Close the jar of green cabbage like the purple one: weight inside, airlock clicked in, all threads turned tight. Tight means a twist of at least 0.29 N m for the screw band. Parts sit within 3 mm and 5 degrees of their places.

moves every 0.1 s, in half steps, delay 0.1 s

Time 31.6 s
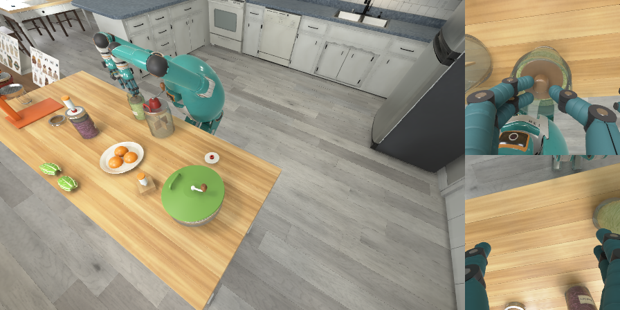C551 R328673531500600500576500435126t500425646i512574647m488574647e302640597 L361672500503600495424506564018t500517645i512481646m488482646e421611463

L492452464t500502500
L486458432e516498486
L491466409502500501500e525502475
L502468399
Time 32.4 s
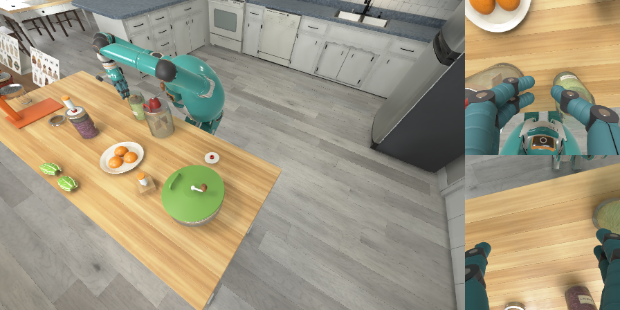C551 R328673531500600500576500435126t500425646i512574647m488574647e302640597 L364657468503600496424505564020t500519645i512482646m488483646e432612454

L556498407e566508460
L562502413500500500500e570512462
L570506415e574518462
L573510419500500500500e577520466
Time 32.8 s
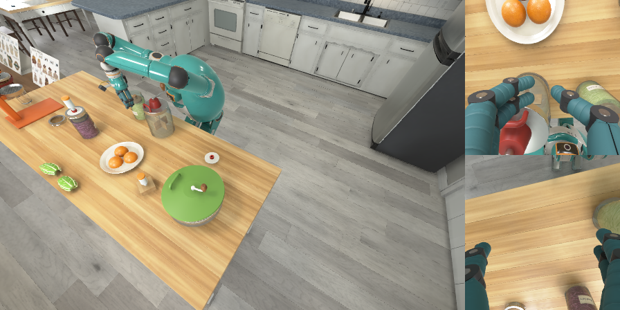C551 R328674531500600500576500435126t500425646i512574647m488574647e302640597 L377657449502600496424504564020t500519645i512482646m488483646e446614445

L576512425e579520471
L580516427500500500500e578522476
L582518430e581526480
L585520434502500501500e581528484
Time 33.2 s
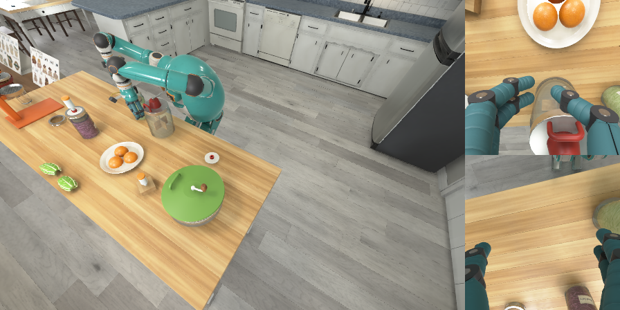C551 R328674531500600500576500435126t500425646i512574647m488574647e302640597 L394660433502600497424503565020t500519645i512482646m488483646e463619439

L587522438e582526491
L590526441
L592526447
L593530452
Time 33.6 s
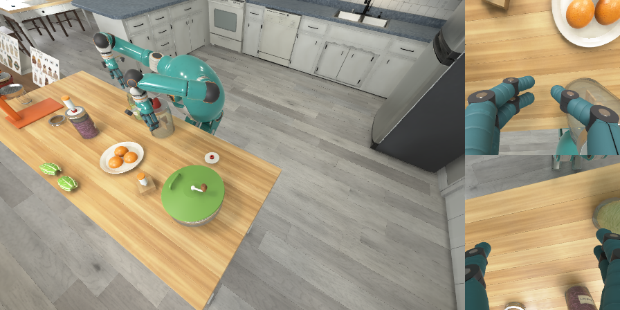C551 R328673531500600500576500435126t500425646i512574647m488574647e302640597 L414666420501600498424502565020t500519645i512482646m488483646e481625437

L593532457500498500500
L594534459
L596536465
L599540471
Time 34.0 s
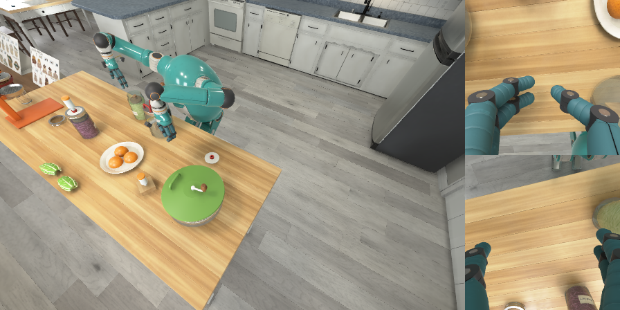C551 R328673531500600500576500435126t500425646i512574647m488574647e302640597 L434673411501600498423502564020t500519645i512482646m488483646e498633439

L599542480502500501500
L599544484
L599546493
L596548503
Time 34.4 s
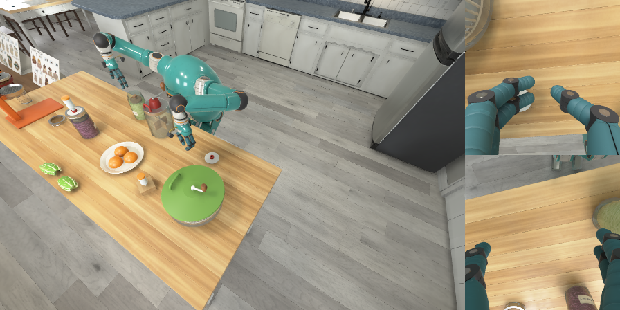C551 R328673531500600500576500435126t500425646i512574647m488574647e302640597 L456682407500600498423501564020t500519645i512482646m488483646e515640446

L595550514e567538554
L590552523e562538558
L575548529503500499500e552536555
L563542531
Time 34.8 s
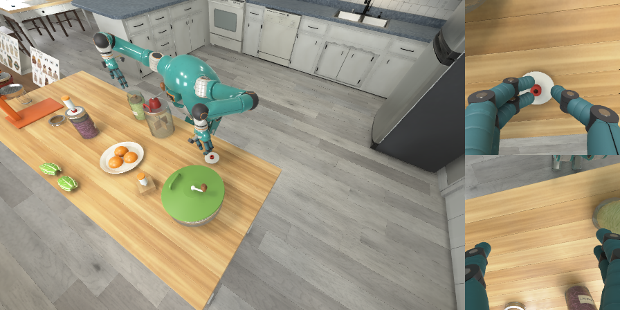C551 R328673531500600500576500435126t500425646i512574647m488574647e302640597 L476693411500600499423501564020t500519645i512482646m488483646e529648458

L541528524
L524516515
L510508507
hold
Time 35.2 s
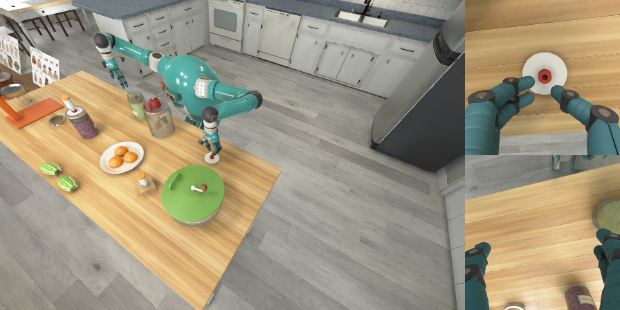C551 R328673531500600500576500435126t500425646i512574647m488574647e302640597 L483698416500600500423500564020t500519645i512482646m488483646e536653467

hold
hold
L499506502t500506500i500494500m500493500
L497514501
L496528503
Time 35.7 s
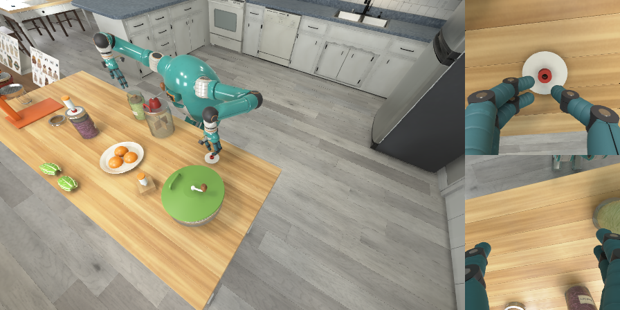C551 R328673531500600500576500435126t500425646i512574647m488574647e302640597 L483699416500600500423500564022t500520645i512481646m488481646e536653467

L496540503m500498500
L496542503e504506505
L497540501e502508501
L497530501
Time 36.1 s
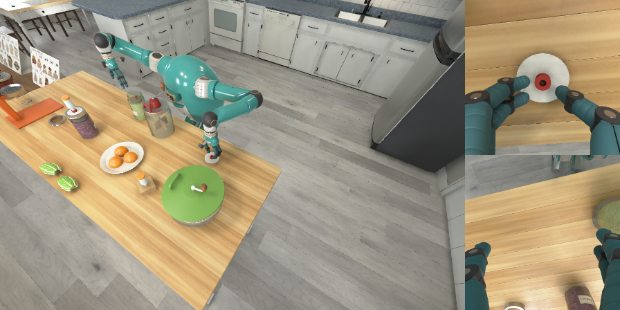C551 R328673531500600500576500435126t500425646i512574647m488574647e302640597 L483707417500600500423500564031t500525645i512477646m488476646e537653468

L500520500
hold
L500502500
hold
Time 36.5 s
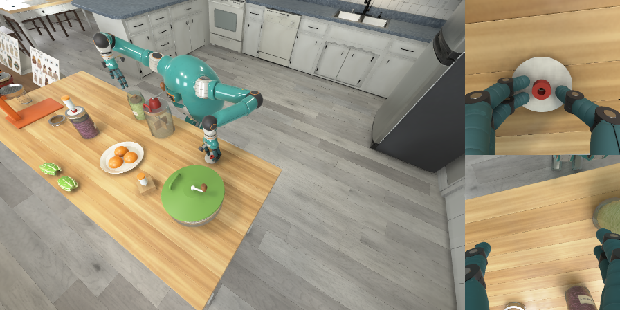C551 R328673531500600500576500435126t500425646i512574647m488574647e302640597 L482711417500600500423500564032t500525645i512476646m488476646e537653468

hold
Lt500495500i500505500m500504500
hold
Lt500495500m500504500
Lt500495500i500505500m500504500
Lt500495500i500505500m500504500
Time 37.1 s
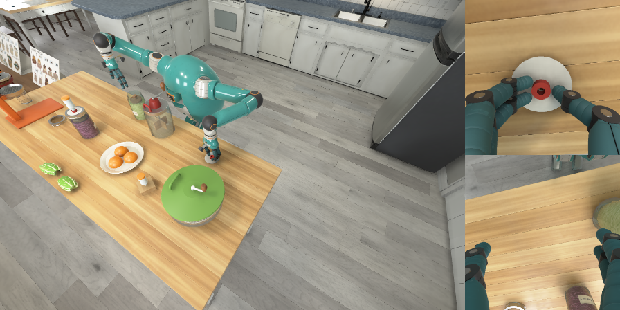C551 R328673531500600500576500435126t500425646i512574647m488574647e302640597 L482711417500600500423500564023t500520645i512481646m488480646e537653468

Lt500495500i500505500m500504500
L500502500t500501500i500501500m500504500
Lt500501500i500499500m500501500
Lt500496499i500503499m500502499
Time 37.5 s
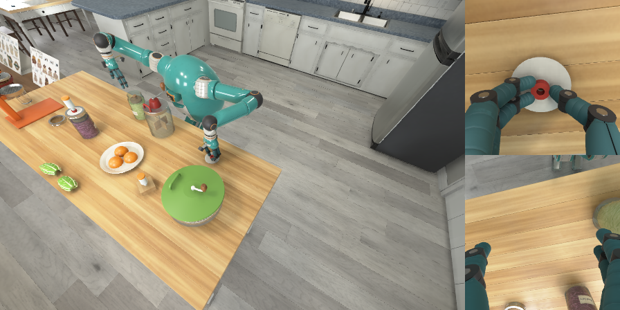C551 R328673531500600500576500435126t500425646i512574647m488574647e302640597 L482711417500600500423500564017t500517646i512484647m488484647e537653468

Lt500492497i500506498m500503498
Lt500490497i500508498m500505498
Lt500493498i500506498
hold
Li500507498
Lt500493497m500506498
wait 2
L500490500
L498476499
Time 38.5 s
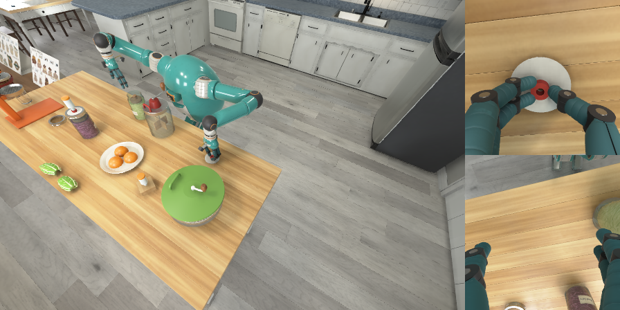C551 R328673531500600500576500435126t500425646i512574647m488574647e302640597 L482711417500600500423500564014t500515645i512485647m488484646e537653468

L490456497
L480440496
L463424496
L451412499e467484455
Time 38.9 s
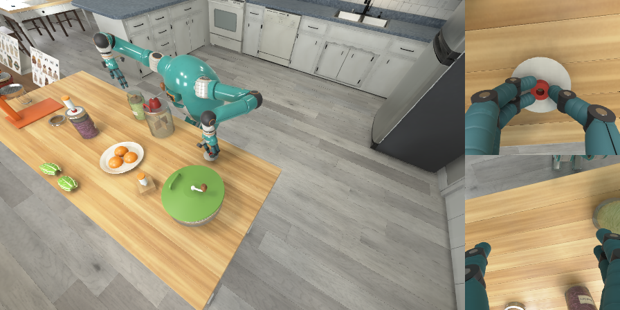C551 R328673531500600500576500435126t500425646i512574647m488574647e302640597 L480703417500600500423500564014t500515645i512485647m488484646e535652466

L441408505
L434410513
L432416521
L431420524
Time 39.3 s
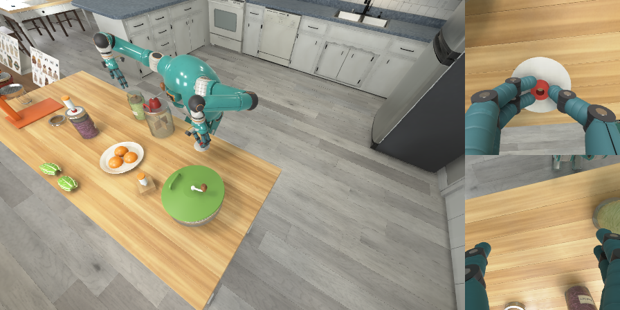C551 R328673531500600500576500435126t500425646i512574647m488574647e302640597 L468683417500600500423500564014t500515645i512485647m488484646e528647456

L428424530
L426426533
L424430537
L422432540
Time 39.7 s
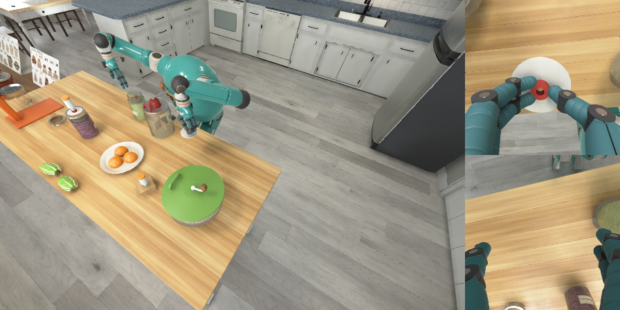C551 R328673531500600500576500435126t500425646i512574647m488574647e302640597 L453666423501600499423501564014t500515645i512485647m488484646e516639447

L422436545e432450480
L420438548501500503500
L421442551
L421446551
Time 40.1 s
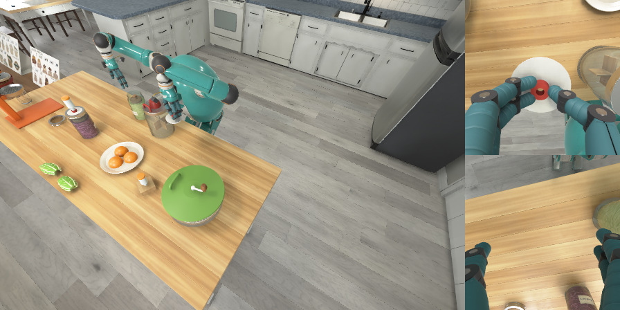C551 R328673531500600500576500435126t500425646i512574647m488574647e302640597 L436652432500600499423500564014t500515645i512485647m488484646e500628442

L419450554500502500500
L417454558e418450509
L416458560e419450516
L417460562e420456519
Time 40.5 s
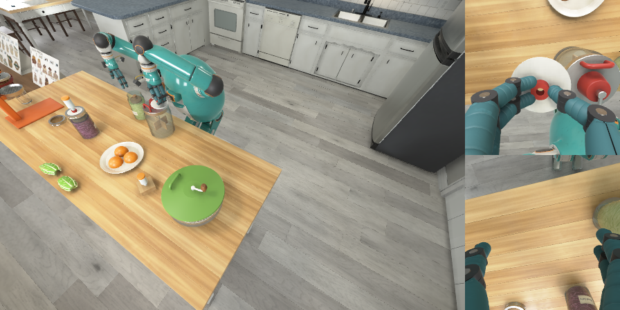C551 R328674531500600500576500435126t500425646i512574647m488574647e302640597 L418641443500600499424500565014t500515645i512485647m488484646e483618442

L418466565e418460522
L420472566e419464529
L418478570e420468535
L419486572e419472537
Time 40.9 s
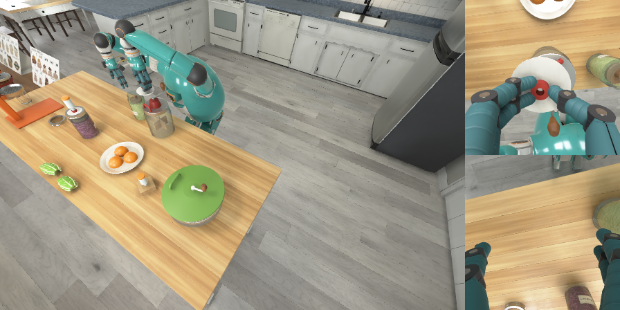C551 R328674531500600500576500435126t500425646i512574647m488574647e302640597 L400633457500600499424501564014t500515645i512485647m488484646e465609447

L421494576e423476538
L423504577e427482540
L427516579502500501500e429490539
L431528579e435496538
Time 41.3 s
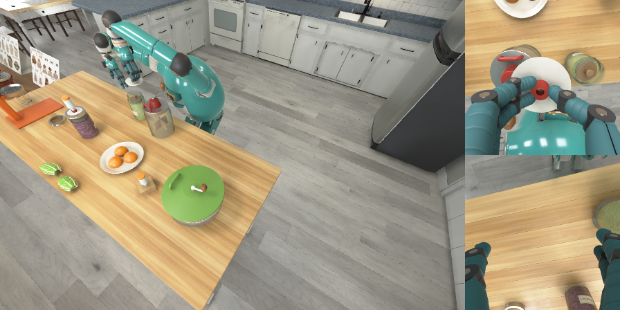C551 R328673531500600500576500435126t500425646i512574647m488574647e302640597 L382632473500600499424501564014t500515645i512485647m488484646e447603455

L440544579e442502533
L449558575e449506527
L462574568e459510517
L473582560
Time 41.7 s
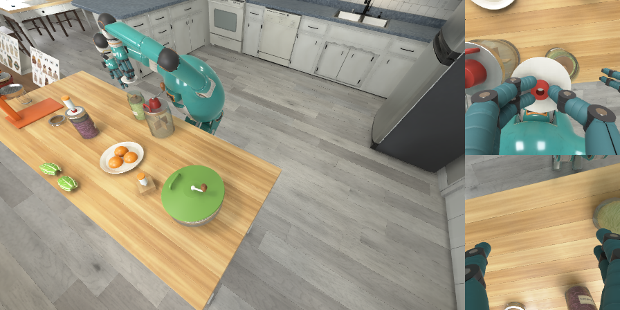C551 R328674531500600500576500435126t500425646i512574647m488574647e302640597 L369641490500600500424500564014t500515645i512485647m488484646e434603462

L485578549
L494570537
L499552524
L500532513
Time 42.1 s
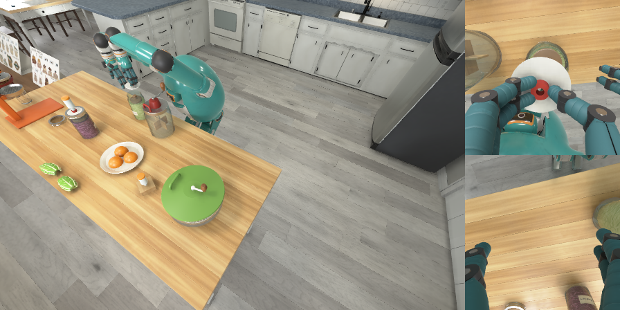C551 R328673531500600500576500435126t500425646i512574647m488574647e302640597 L364657501500600500424500564014t500515645i512485647m488484646e428606463

L500514504
hold
hold
hold
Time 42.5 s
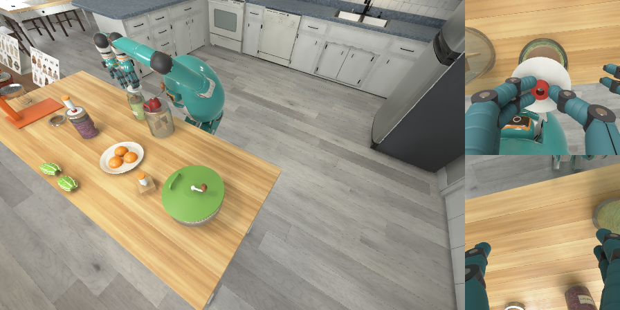C551 R328673531500600500576500435126t500425646i512574647m488574647e302640597 L364662502500600500424500564014t500515645i512485647m488484646e427608463

L498502499501500503500
L496506495502500505500
L493512492504500509500
L490518490505500512500
L490520488504500514500
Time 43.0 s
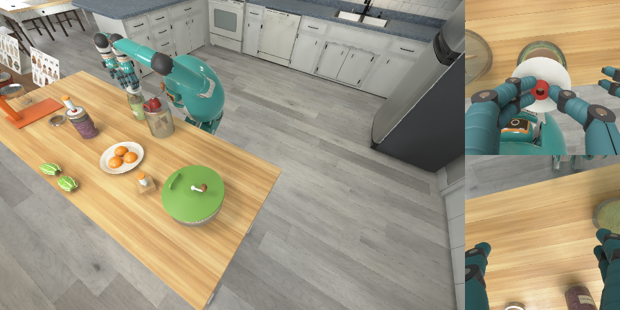C551 R328673531500600500576500435126t500425646i512574647m488574647e302640597 L363663502496600501424496564014t500515645i512485647m488484646e428608461

L493522492505500512500
L496520495
L498516499501500503500
L500510500
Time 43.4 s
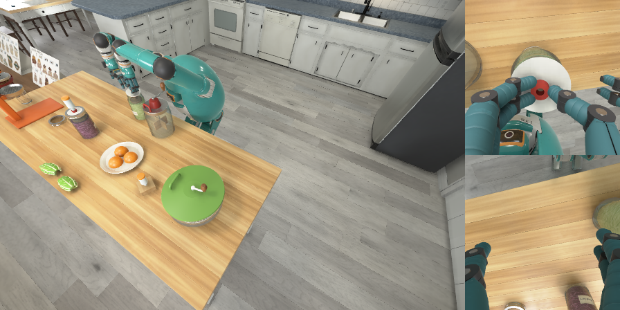C551 R328673531500600500576500435126t500425646i512574647m488574647e302640597 L362668500488599505424488564014t500515645i512485647m488484646e430611456

L501504498
hold
L503500499
L500504500497500494500e493492512
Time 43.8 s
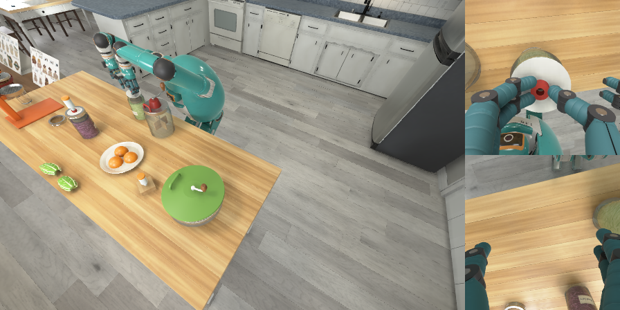C551 R328673531500600500576500435126t500425646i512574647m488574647e302640597 L362669500488599504424488564014t500515645i512485647m488484646e430611456

L498506504493500487500
L495506504491500486500
L496506503491500486500
L497504501
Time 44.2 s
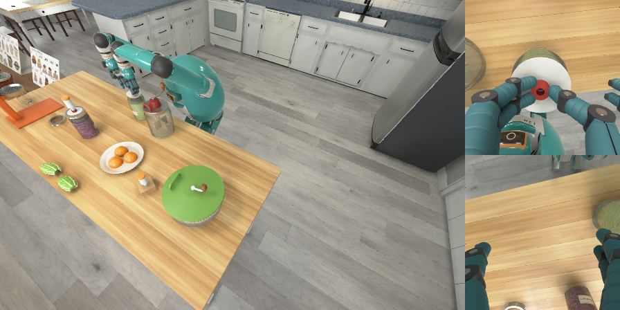C551 R328673531500600500576500435126t500425646i512574647m488574647e302640597 L362670500495600501424496564014t500515645i512485647m488484646e427610459

L499502502497500496500
hold
hold
R490504497500498500500t500504500i500496500m500496500 Lt500494498i500505498m500503499
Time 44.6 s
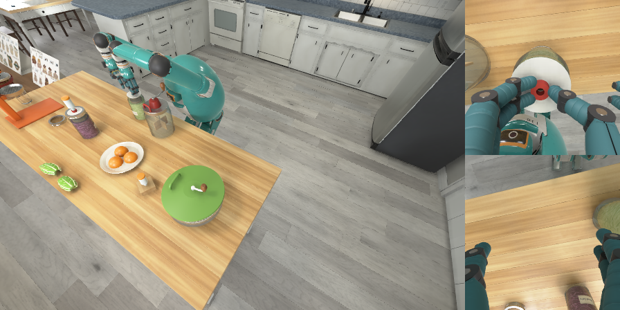C551 R328673531500600500576500435126t500425646i512574647m488574647e302640597 L361670500499600498424501564014t500515645i512485647m488484646e424610462

R477508492500494500500t500512500i500488500m500488500 L498500499t500498500i500502500m500501500
R455516483500488500500 L498498499t500501500i500499500m500499500
R435522477500484500500t500510499i500490499m500490499 L500496500t500502500i500498500m500498500
R418530470500480500500t500501500i500499500m500499500 L500490500t500503500i500497500m500497500
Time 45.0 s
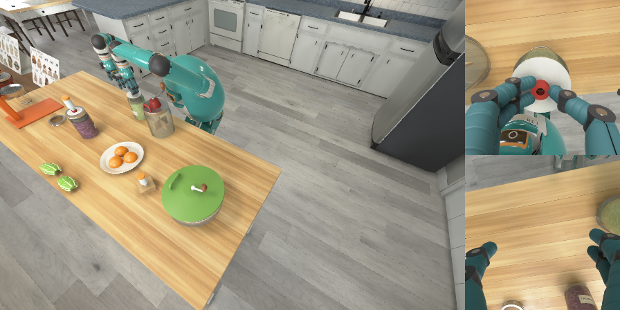C551 R323675529500600500579500439111t500435646i512563647m488563647e301642597 L361670500499600498424501564016t500516645i512484647m488483646e424610462

R407532466500476500500t500512503i500491502m500491502 L500480500t500504500i500496500m500496500
R401534465500474500500t500499500i500499500m500499500 L501466498t500507500i500493500m500493500
R399536464499474502500t500500499 L504456493m500496500
R402536464499474502500t500501500i500498500m500498500e493516467 L511450470m500497500
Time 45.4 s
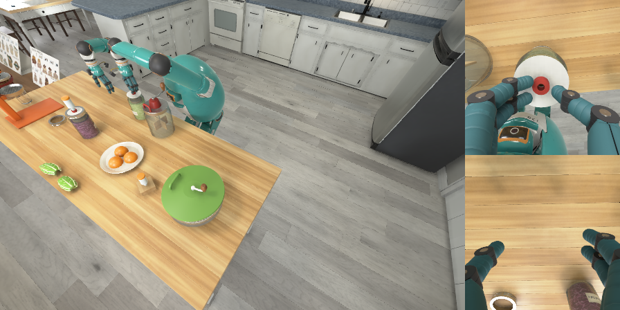C551 R303682522501600500588499453096t500443647i512557648m488557648e300647593 L361666500499600498424500564025t500521645i512480647m488479646e425609462

R402536464499474502500t500517501i500487501m500487501 L521446448503500499500
R400534463499474502500t500503500i500498500m500498500 L529450429
R402536464499474502500t500495498i500504499m500504499 L530458418
R400536463499474502500 L532462415
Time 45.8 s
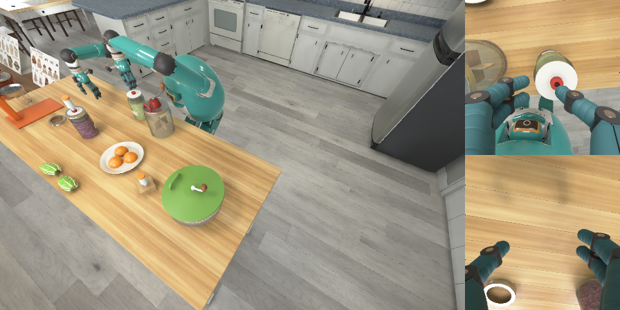C551 R282690514501600500596499471083t500450647i512551648m488551648e298651584 L366655490499600499424500564032t500525645i512476647m488476646e432607458

R403534462499474502500i500505499m500505499 L531468417501500498500e544502473
R412530465499478502500 L528474426
R426526470498482504500 L523478440
R448516479498486504500 L517486459
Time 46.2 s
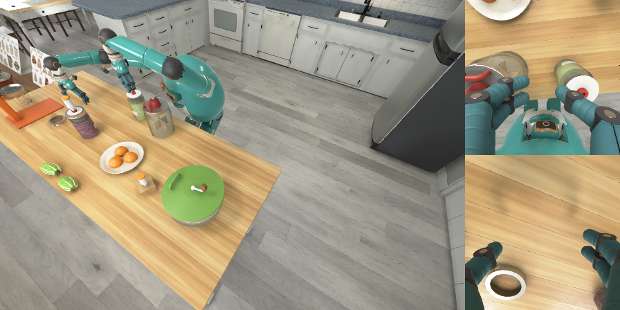C551 R262697507502600501599499488100t500440645i512558647m488558647e298655569 L372648473499600500424500564032t500525645i512476647m488476646e441608452

R468510488499490502500 L510492476
R485502494 L504496488
R495500497
hold
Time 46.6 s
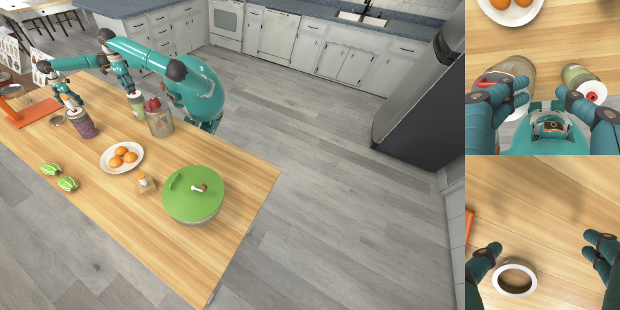C551 R254700504501600500600499496100t500440645i512558647m488558647e301656560 L375646466500600500424500564032t500525645i512476647m488476646e444609450

hold
hold
B505495505
B514487514
B524479522
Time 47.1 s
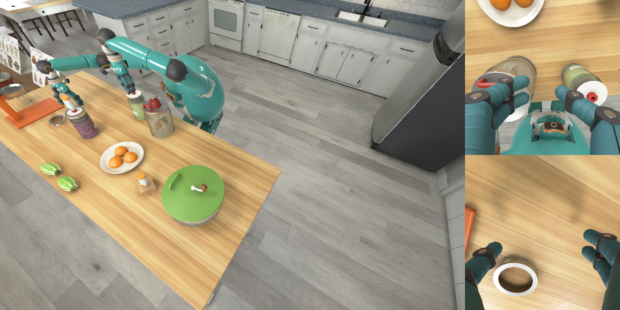C551 R253700503500600500600500496100t500440645i512558647m488558647e300656559 L375646466499600500423500564032t500525645i512476647m488476646e444609450

B530475527
B532473529
B529475527
B522481521
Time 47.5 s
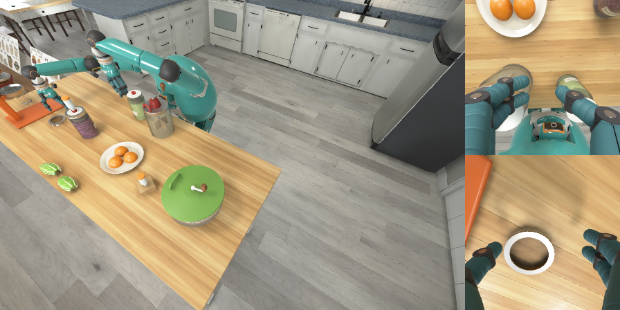C551 R242701487501600500600499504100t500440645i512558647m488558647e285656546 L366646459500600500419500558032t500525645i512476647m488476646e437609449

B512490512
hold
hold
hold
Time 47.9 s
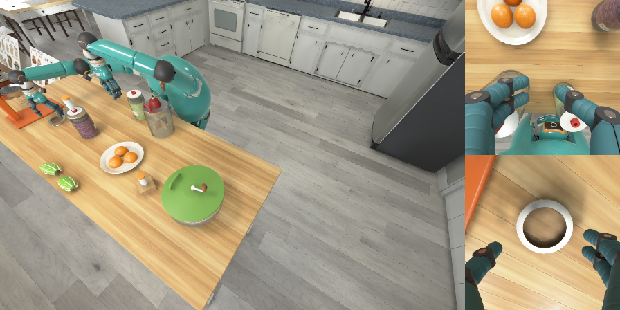C551 R237701477501600500600499508100t500440645i512558647m488558647e277656539 L362646455500600500416500555032t500525645i512476647m488476646e433609448

hold
hold
hold
hold
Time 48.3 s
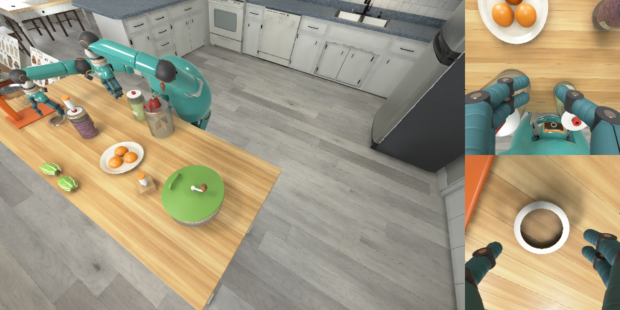C551 R238700478500600500600500508100t500440645i512558647m488558647e278656539 L362646455500600500416500555032t500525645i512476647m488476646e433609448

hold
hold
hold
R499506502
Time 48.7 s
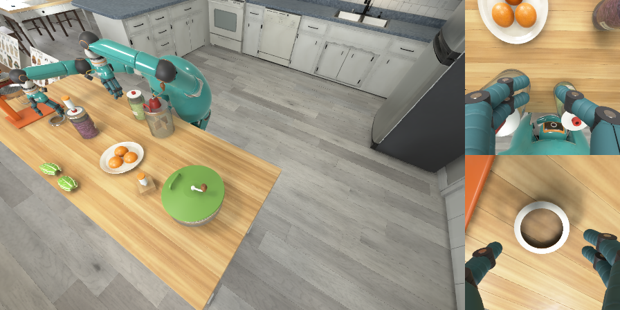C551 R238700478500600500600500508100t500440645i512558647m488558647e278656539 L363646455500600500416500555032t500525645i512476647m488476646e433609448

R501514503
R502528505
R499538506
R500542504
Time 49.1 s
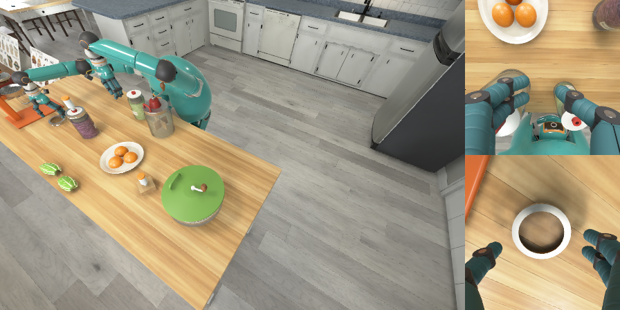C551 R238704478500600500600500508100t500440645i512558647m488558647e277658541 L363646455500600500416500555032t500525645i512476647m488476646e433609448

R501538503
R499530502
R499520502
R500510500
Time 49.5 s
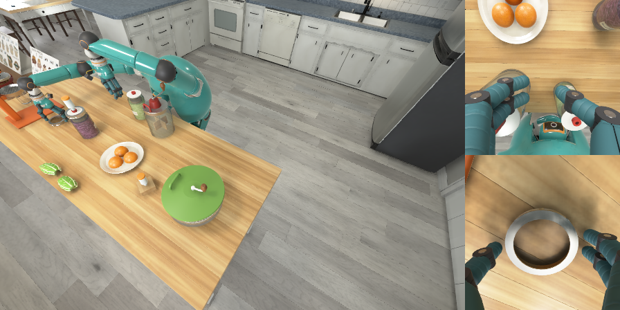C551 R238712479500600500600500508100t500440645i512558647m488558647e276662543 L363646455500600500416500555032t500525645i512476647m488476646e433609448

hold
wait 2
Rt500507500i500495500m500495500
hold
Ri500495500m500495500
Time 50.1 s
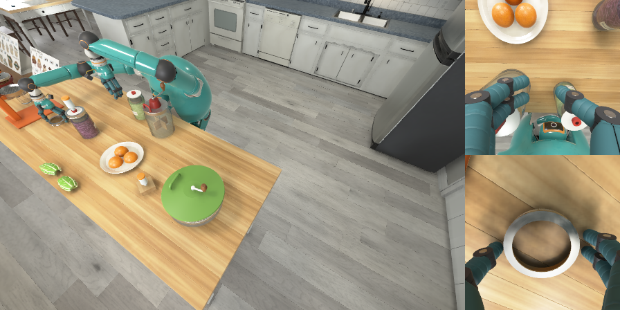C551 R238713479500600500600500508095t500444645i512556647m488556647e276662543 L363646455500600500416500555032t500525645i512476647m488476646e433609448

Ri500495500m500495500
Ri500495500m500495500
Rt500501500i500495500m500495500
Rt500503500i500495500m500495500
Rt500499500i500495500m500499500
Rt500503500i500498500m500498500
Rt500504500m500497500
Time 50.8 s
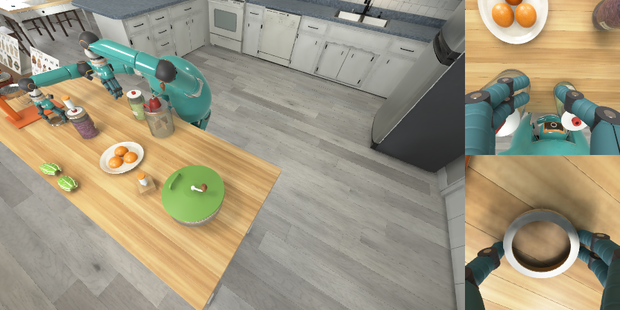C551 R238713479500600500600500508085t500446645i512548646m488549646e276662543 L363646455500600500416500555032t500525645i512476647m488476646e433609448

Rt500507500i500497500m500496500
hold
Ri500496500m500495500
Rt500505501
hold
R500494500
R500482500
R506466501499494502500
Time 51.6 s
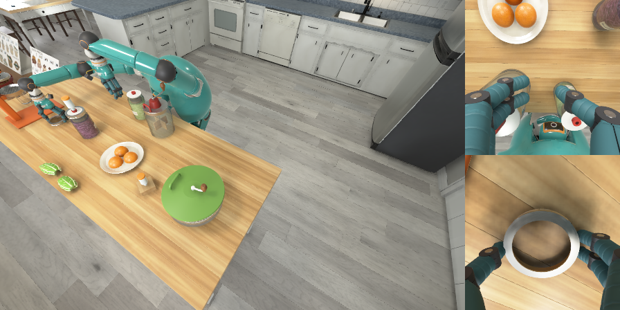C551 R238712479500600500600500508084t500447645i512549646m488548646e276662543 L363646455500600500416500555032t500525645i512476647m488476646e433609448

R515448501499484502500
R534432504500472500500
R557424508500460500500
R575424513500450500500e493466535
